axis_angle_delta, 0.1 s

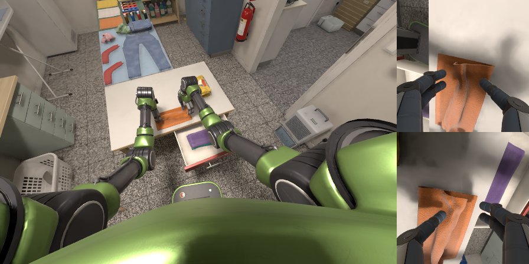R 656 -13 878, -27 -2 -96, -81 -54 24, 61, tips 0 -40 146, 12 38 147, -12 38 147. L 640 191 869, -23 -8 -97, 93 28 -25, 61, tips 0 40 145, 12 -38 147, -12 -38 146. Base. Head -9 63. Camera 98 -9 1634, 45 -7 -89, -15 -99 0

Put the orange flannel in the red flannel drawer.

right position: -0.3 -0.2 0.1; gripper: 6.1; thumb: 0.0 0.0 0.0; index: 0.0 0.0 0.0; middle: 0.0 0.1 0.0
left position: -0.4 -0.2 0.1; rotation: 0.19 -0.98 0.03 0.1; gripper: 6.1; thumb: 0.0 0.0 -0.1; index: 0.0 -0.1 -0.1; middle: 0.0 0.0 0.0
base: 0.0 0.0 0.0
